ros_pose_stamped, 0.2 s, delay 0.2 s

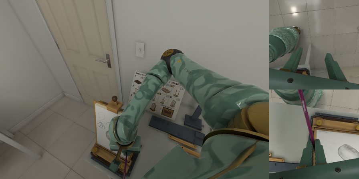R 253 -117 246, -1 1 -100, 64 77 0, 6. L 355 400 369, -1 0 -100, 98 18 -1, 54. Base. Head -35 42. Camera 98 -49 766, 61 -42 -67, -57 -82 0
right_pose: {position: {x: 0.2534, y: -0.1167, z: 0.2456}, orientation: {x: -0.341, y: -0.940, z: -0.002, w: 0.005}}
right_gripper: {position: 0.0062}
left_pose: {position: {x: 0.3549, y: 0.4003, z: 0.3686}, orientation: {x: -0.641, y: -0.768, z: 0.004, w: 0.003}}
left_gripper: {position: 0.0542}
base: {forward: 0.0000, left: 0.0000, turn_left: 0.000}
head: {pan: -0.610, tilt: 0.733}

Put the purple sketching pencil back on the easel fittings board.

right_pose: {position: {x: 0.2166, y: -0.1939, z: 0.2088}, orientation: {x: -0.214, y: -0.977, z: -0.002, w: 0.001}}
right_gripper: {position: 0.0005}
left_pose: {position: {x: 0.3543, y: 0.4016, z: 0.3683}, orientation: {x: -0.641, y: -0.768, z: 0.003, w: 0.003}}
base: {forward: 0.0000, left: -0.0001, turn_left: 0.000}
